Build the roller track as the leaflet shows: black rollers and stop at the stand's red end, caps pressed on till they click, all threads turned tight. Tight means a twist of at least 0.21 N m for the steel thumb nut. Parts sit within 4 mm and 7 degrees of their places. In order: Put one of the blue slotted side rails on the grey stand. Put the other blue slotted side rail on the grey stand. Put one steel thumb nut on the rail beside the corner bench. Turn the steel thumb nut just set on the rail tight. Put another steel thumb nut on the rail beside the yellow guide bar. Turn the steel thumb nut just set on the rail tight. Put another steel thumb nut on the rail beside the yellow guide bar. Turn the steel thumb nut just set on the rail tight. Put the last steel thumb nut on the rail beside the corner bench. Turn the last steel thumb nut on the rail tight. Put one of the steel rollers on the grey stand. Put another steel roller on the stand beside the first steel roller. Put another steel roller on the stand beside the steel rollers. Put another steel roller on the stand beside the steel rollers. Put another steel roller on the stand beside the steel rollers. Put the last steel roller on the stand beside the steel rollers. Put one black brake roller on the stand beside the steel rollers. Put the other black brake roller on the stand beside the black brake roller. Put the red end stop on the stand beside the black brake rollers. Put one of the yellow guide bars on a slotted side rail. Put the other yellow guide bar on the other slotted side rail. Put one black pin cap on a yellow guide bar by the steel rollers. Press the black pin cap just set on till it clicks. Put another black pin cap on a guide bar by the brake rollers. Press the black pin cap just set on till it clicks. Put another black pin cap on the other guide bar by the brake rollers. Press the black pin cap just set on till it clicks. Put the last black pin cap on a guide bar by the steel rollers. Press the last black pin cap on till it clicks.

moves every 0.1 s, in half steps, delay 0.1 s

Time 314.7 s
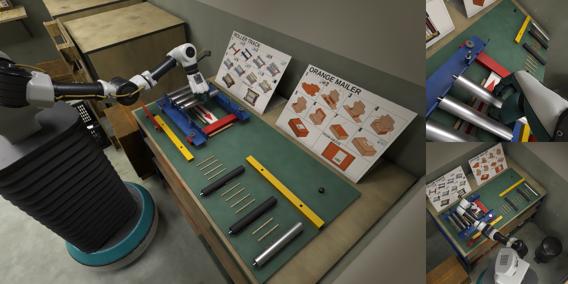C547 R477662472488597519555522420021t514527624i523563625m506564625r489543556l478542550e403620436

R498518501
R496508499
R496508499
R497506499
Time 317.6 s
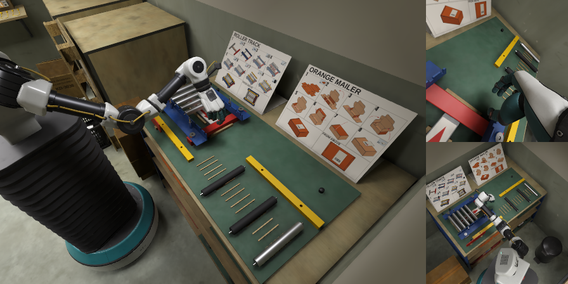C547 R494654427493599510566512425034t515523624i524571626m507571625r490540566l478539560e414630405

R538492397494492496500
R537492395494492496500
R535492396494492496500
R535494396494492494500
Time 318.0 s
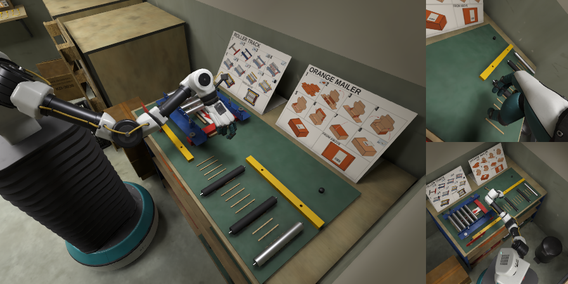C547 R503654404496600505570507429034t515523624i524571626m507571625r490540566l478539560e418628385

R538494397494492494500
R535492402494492496500
R530492410494494496500
R520494439497496497500
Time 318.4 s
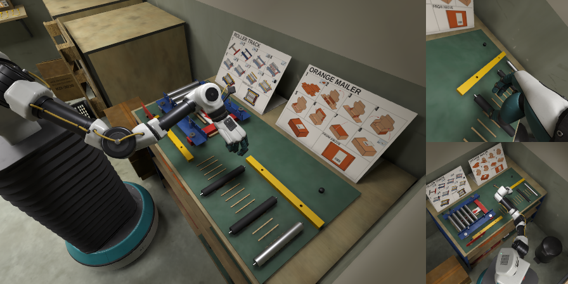C547 R512653382499600501575502434034t515523624i524571626m507571625r490540566l478539560e420621367

R507494470
hold
hold
hold
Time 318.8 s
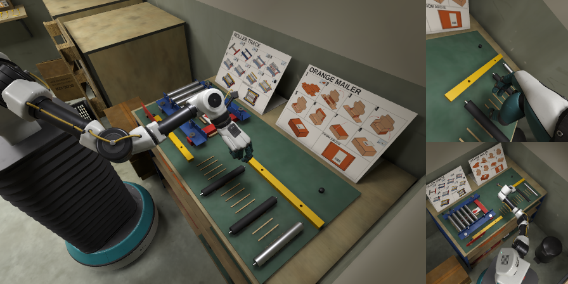C547 R514653376500600500576500435034t515523624i524571626m507571625r490540566l478539560e420617361

hold
R497498499
R499500498
hold
hold
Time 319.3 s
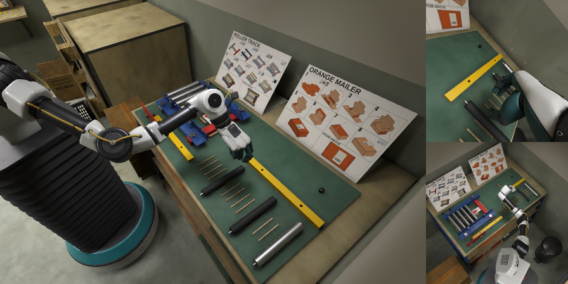C547 R514653376500600500576500434034t515523624i524571626m507571625r490540566l478539560e420617361

hold
B501497497
B504488490
B509475479
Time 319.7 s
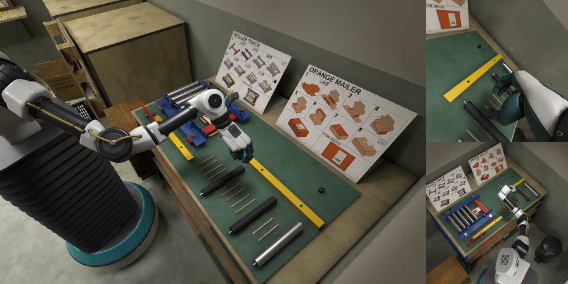C547 R514653375500600500575500434034t515523624i524571626m507571625r490540566l478539560e420618361

R503504497500500500500 B513463469
B515453461
R504502500 B516448457
B517448456
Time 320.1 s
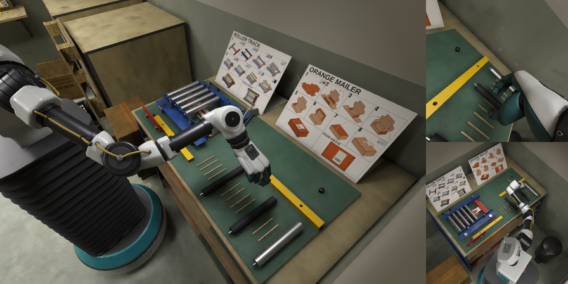C547 R528654348500600500568500427034t515523624i524571626m507571625r490540566l478539560e431618346

B516451459
B514458464
B510468472
B506480482
